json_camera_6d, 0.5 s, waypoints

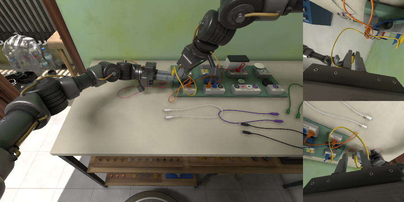R 123 -104 554, -22 40 89, -77 49 -41, 37. L 85 -106 612, 99 13 -11, 17 -75 63, 11. Base. Camera 535, 0 -64 -77
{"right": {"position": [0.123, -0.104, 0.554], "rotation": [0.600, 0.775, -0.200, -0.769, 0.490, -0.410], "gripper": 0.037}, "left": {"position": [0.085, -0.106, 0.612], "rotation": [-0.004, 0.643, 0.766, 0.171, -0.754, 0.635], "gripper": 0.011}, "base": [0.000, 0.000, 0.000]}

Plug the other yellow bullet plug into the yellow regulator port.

{"right": {"position": [0.122, -0.113, 0.566], "rotation": [0.750, 0.652, -0.115, -0.607, 0.609, -0.511], "gripper": 0.030}, "left": {"position": [0.085, -0.106, 0.612], "rotation": [-0.014, 0.645, 0.764, 0.172, -0.752, 0.637], "gripper": 0.000}, "base": [0.000, 0.000, 0.000]}
